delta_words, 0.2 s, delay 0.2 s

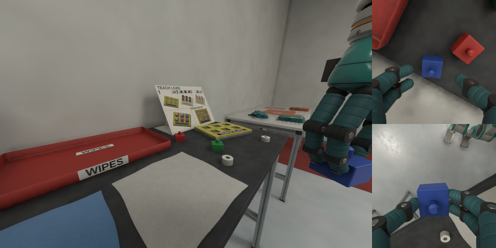R 223 89 159, -1 100 1, -97 -1 -24, 38, tips 0 -28 145, 12 27 147, -12 27 146. L -647 144 268, -17 98 5, -23 1 -97, 61, tips 0 40 145, 12 -38 146, -12 -38 146. Base. Head 5 15. Camera 235, 0 26 97, 100 0 0

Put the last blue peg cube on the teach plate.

R right 0 close 15t500520494i500484496m500486496 L left 12 down 26 away 3 cw 2 open 1t500500500i500500500m500500500 B500500500
